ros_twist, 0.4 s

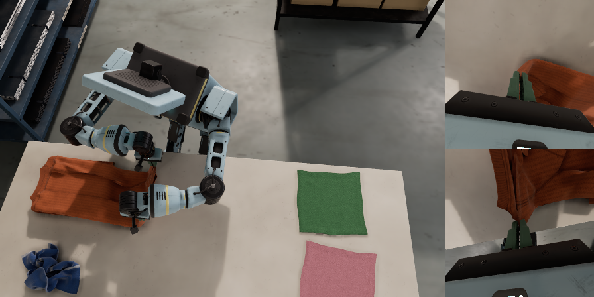R 329 48 981, -1 0 -100, 34 -94 0, 4. L 564 135 979, 0 -1 -100, 34 -94 0, 5. Base. Camera 768 657 2418, -40 -22 -89, -45 90 -3

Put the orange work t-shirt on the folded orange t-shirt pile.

right_twist: {linear: {x: 0.001, y: -0.049, z: 0.044}, angular: {x: 0.00, y: 0.00, z: 0.00}}
right_gripper: {position: 0.007}
left_twist: {linear: {x: 0.000, y: -0.050, z: 0.047}, angular: {x: 0.00, y: 0.00, z: 0.00}}
left_gripper: {position: 0.007}
cmd_vel: {linear: {x: 0.000, y: 0.000}, angular: {z: 0.000}}
